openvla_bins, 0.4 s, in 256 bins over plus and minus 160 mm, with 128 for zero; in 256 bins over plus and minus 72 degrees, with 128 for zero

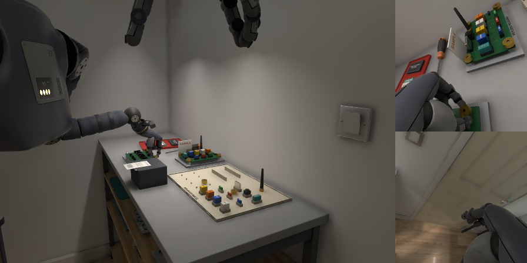R -9 -104 289, 0 98 22, 100 -2 6, 96, tips 15 -12 123, 21 106 124, 4 106 125, -13 107 122, -28 104 102. L -195 110 1230, 0 98 22, -63 17 -76, 6, tips 15 -32 124, 15 -63 126, 7 -44 67, -9 -40 59, -21 -40 53. Base. Camera 414, 0 -98 -21

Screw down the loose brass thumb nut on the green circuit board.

128 128 128 128 128 128 255 128 128 128 128 128 128 128 128 128 128 128 128 128 128 128 128 128 128 128 198 144 0 128 128 128 128 128 128 128 128 126 127 127 127 128 127 127 128 128 128
